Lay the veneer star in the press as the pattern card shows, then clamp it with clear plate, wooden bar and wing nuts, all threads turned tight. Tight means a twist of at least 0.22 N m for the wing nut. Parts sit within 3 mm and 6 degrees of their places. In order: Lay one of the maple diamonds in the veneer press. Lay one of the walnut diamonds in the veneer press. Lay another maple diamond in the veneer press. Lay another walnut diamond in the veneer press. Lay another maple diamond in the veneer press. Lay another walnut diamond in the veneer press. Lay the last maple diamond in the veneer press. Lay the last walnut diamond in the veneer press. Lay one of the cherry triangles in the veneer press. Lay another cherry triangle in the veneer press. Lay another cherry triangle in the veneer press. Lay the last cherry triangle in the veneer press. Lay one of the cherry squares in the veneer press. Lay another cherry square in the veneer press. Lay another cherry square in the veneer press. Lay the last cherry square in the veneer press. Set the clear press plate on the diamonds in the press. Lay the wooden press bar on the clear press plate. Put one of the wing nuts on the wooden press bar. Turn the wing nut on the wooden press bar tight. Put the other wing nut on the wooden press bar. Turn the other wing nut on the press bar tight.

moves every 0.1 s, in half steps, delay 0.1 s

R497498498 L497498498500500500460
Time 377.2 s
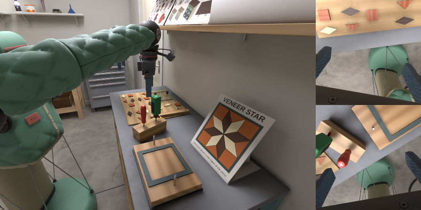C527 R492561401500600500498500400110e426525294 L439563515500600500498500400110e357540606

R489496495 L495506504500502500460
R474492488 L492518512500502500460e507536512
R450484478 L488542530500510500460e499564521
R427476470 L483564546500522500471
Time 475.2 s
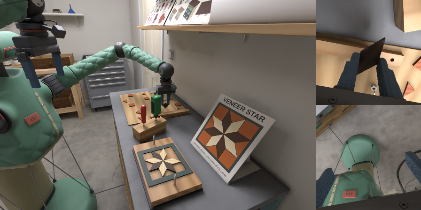C527 R415539368500600500498500400110e380523254 L515610465499600500403499475028e430538557

L569484418501522498500e565514399
L552490408499522497500e559514400
L535492401498520499500e552510400
L519496396498520499500e548514403
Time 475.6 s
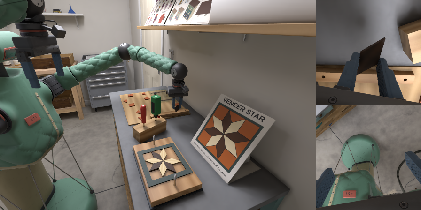C527 R415539367500600500498500400110e380523254 L530607448500600501400500490028e442539538

L507502393498522499500e543518407
L497506394499522497500e539518409
L488506393501520498500e534518410
L477510395500520500500e531522415
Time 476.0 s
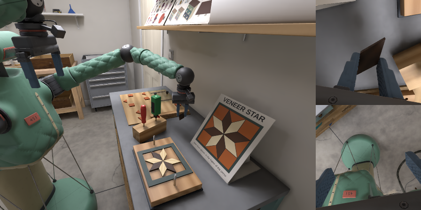C527 R415539367500600500498500400110e380523254 L533608425500600500400500506028e449539520

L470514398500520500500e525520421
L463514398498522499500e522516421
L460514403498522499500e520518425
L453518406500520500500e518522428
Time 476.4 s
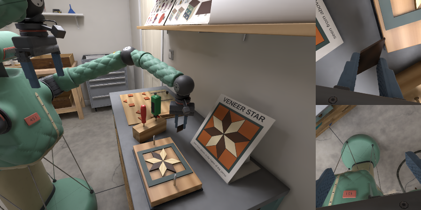C527 R415539367500600500498500400110e380522254 L528611403500600501402500521028e454541505

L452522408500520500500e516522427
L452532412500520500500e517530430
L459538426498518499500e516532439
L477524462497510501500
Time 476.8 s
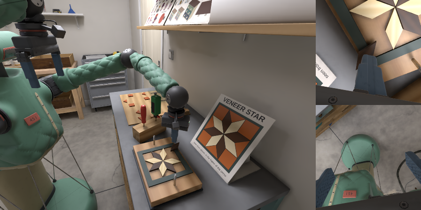C527 R414539367500600500498500400110e380522254 L518617383500600501406500535000e456543492

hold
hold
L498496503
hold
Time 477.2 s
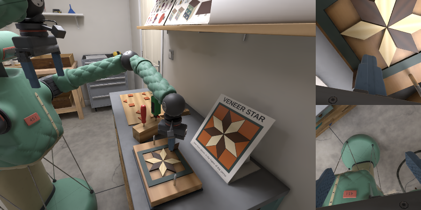C527 R415539368500600500498500400110e381522254 L516620378500600500408500539000e457545489

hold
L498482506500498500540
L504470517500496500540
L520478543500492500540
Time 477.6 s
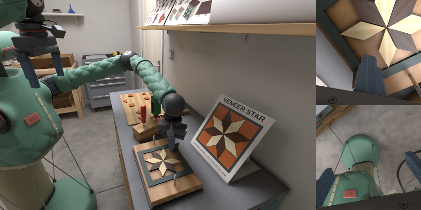C527 R415539367500600500497500400110e380522254 L516619378500600500408500539000e457545489

L531500567500486500540e502512527
L528518561500486500520
L517520540500490500500
L506512516
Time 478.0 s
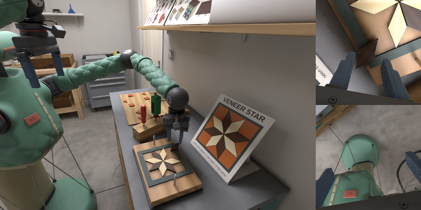C527 R415539368500600500498500400110e381522254 L521618388500600500405500531041e456544496

hold
hold
hold
L498498503
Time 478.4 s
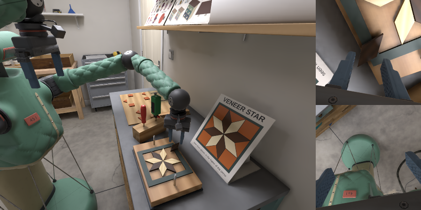C527 R414539367500600500497500400110e380522254 L522620390500600500405500530041e456545497

hold
L498498503
L497498505
hold
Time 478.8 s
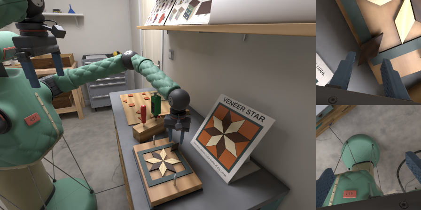C527 R415539368500600500498500400110e381522254 L522621390500600500405500530041e456546497

hold
hold
L499502502
L499510502
L497518501
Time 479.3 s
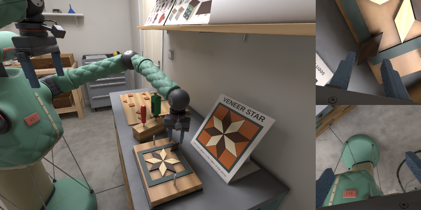C527 R414539367500600500498500400110e380522254 L522621390500600500405500530041e456546498

L497522501
L497520501
L499512502e506516487
L499504502e504508486
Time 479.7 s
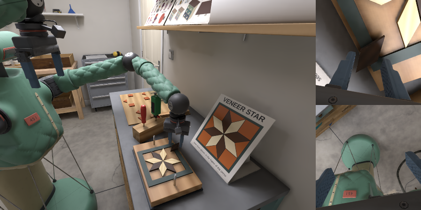C527 R415539367500600500498500400110e380522254 L522626390499600500405499530041e457549497

hold
hold
hold
hold
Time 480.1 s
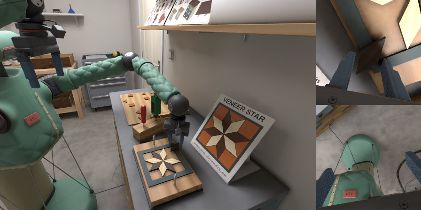C527 R415539367500600500498500400110e380522254 L522627390500600500405500530041e457548497

hold
L497496501
L497494501
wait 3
L496498502500500500460
hold
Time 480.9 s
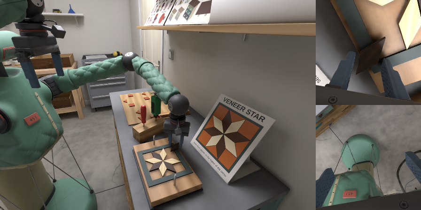C527 R415539367500600500498500400110e380522254 L522626390500600500405500530041e457548497

L497482498500502500500
L493466488498504499500
L477466459498512499500
L459480434501518498500e505500441
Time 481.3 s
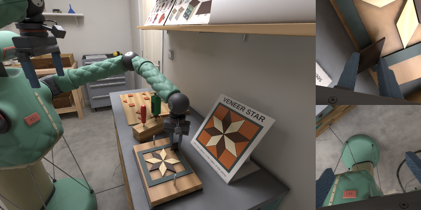C527 R415539368500600500498500400110e380522254 L522624389500600500405500531028e457547497

L463500436501518498500e507510441
L477508459500512500500e508518458
L489510484e508522477
Le505516484
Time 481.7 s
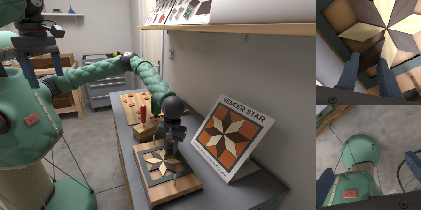C527 R414539367500600500498500400110e381522254 L515623377500600501409500542028e457547488

hold
hold
L497496501
hold
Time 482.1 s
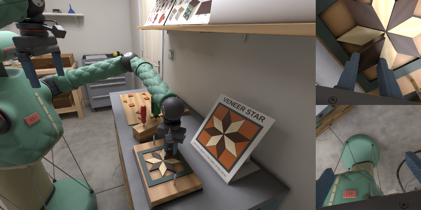C527 R415539368500600500498500400110e381522254 L515623376500600500409500542028e458547488

hold
L499498502
hold
hold
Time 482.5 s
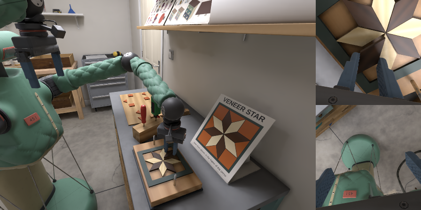C527 R415539367500600500497500400110e381522254 L515624376500600500409500542028e458547488

hold
L496504502
L496510502
L498510503
L498506503
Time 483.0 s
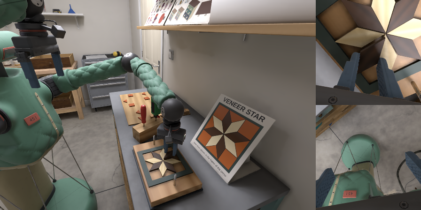C527 R414539367500600500498500400110e381522254 L515625376500600500409500542028e458548488

L497504501
L494500498
L494498498
L496498500
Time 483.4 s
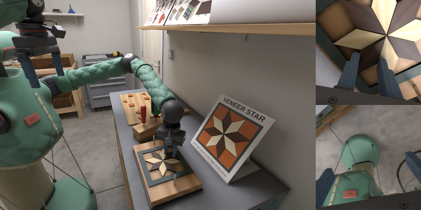C527 R415539368500600500498500400110e381522254 L514627376500600500409500542028e458549488

L497500501
L498502503
hold
hold
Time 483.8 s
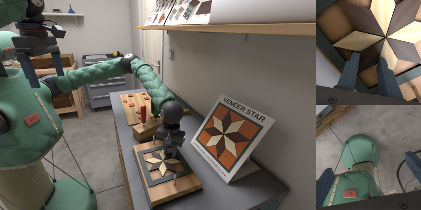C527 R415539367500600500498500400110e381522254 L514627376500600500409500542028e458549488

L497496501
hold
L497498501500500500513
hold
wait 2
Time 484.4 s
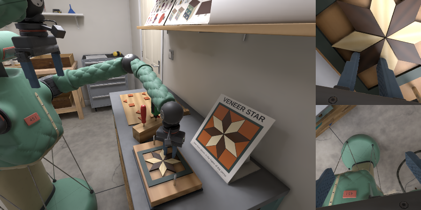C527 R415539367500600500498500400110e381522254 L514627376500600500409500542029e458549488

L498494503
L498480503e500500488
L500464507500498500500e497492493
L509448530500494500500e495488511
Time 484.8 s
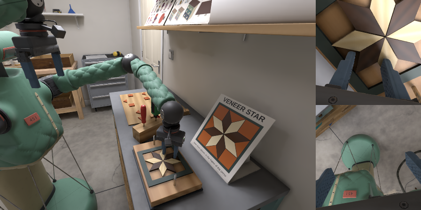C527 R415539367500600500498500400110e381522254 L514626376500600500409500542041e458548488

L522446559500488500500e494488532
L531462584498484499500e493490548
L537484598500484500500e494502553
L538498603500484500500e498516556
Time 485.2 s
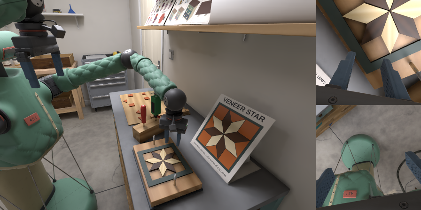C527 R414539368500600500498500400110e381522254 L518617386500600500406500535041e456543496

L537500602500484500500e497520557
L534500603500486500500e493514555
L530496605500486500500e492510554
L526490604500484500500e489510555
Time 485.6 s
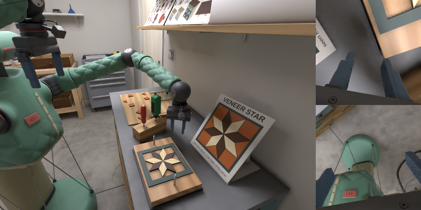C527 R415539368500600500497500400110e380522254 L527618408500600500403500524041e454544510

L522488607501484498500e488510556
L515484607501484498500e485508557
L509478608500484500500e481504559
L497468605500484500500e476498560
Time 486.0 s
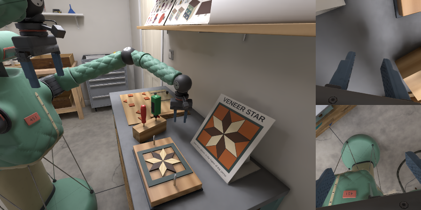C527 R415539368500600500498500400110e380522254 L532616429500600500401500513041e449543525

L484458599500486500500e468486560
L465456596500484500500
L445466586502484501500
L429480578502486501500e454492572
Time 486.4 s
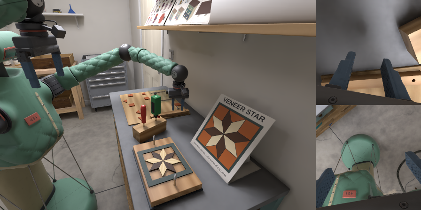C527 R415539368500600500498500400110e380523254 L529609451501600500400501501041e440540542

L420492570499486502500e451496573
L412504563499484502500e451504573
L406514558500484500500e449510572
L404520550502484501500e451512566
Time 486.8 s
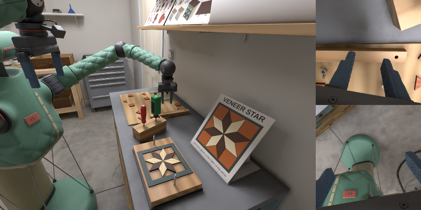C527 R414539368500600500498500400110e380523254 L510607467500600500401500489041e425538564

L402524546501484503500e451516561
L402526542499484502500e451518559
L401532539499484502500e450520556
L401532536500486500500e452524552
